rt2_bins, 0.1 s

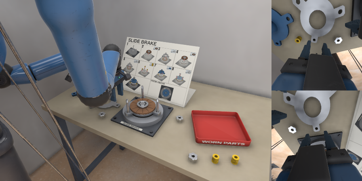R 415 28 68, 0 0 -100, 99 13 0, 49. L 336 126 68, 0 0 -100, -38 -92 0, 41. Base. Camera -140 -574 586, 65 56 -52, 63 -77 -4

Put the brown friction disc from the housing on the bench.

0 131 110 134 128 128 128 73 130 115 139 128 128 128 144 128 128 128
